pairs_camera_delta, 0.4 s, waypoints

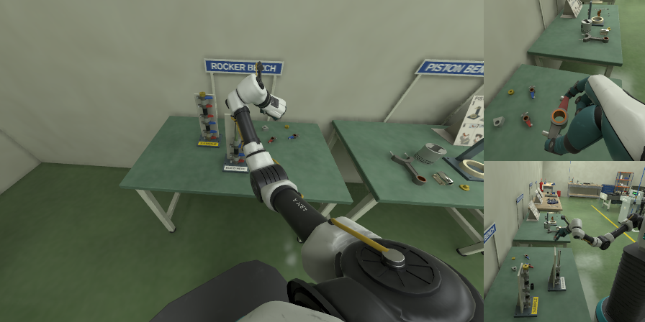R 136 -218 719, -1 10 100, 99 11 -1, 52, tips 17 1 125, 15 91 126, 6 45 62, -10 43 56, -22 42 50. Base. Head -26 44. Camera 702, 2 -70 -72

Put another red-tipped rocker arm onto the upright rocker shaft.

position x=-108 y=-12 z=-20 rotation rx=-2.7 ry=+0.1 rz=-2.1 grip=-16 thumb thumb_x=+1 thumb_y=+20 thumb_z=+0 index index_x=+1 index_y=-20 index_z=+0 middle middle_x=+0 middle_y=+0 middle_z=+0 ring ring_x=+0 ring_y=+0 ring_z=+0 little little_x=+0 little_y=+0 little_z=+0 | head pan=+0.1 tilt=+0.0
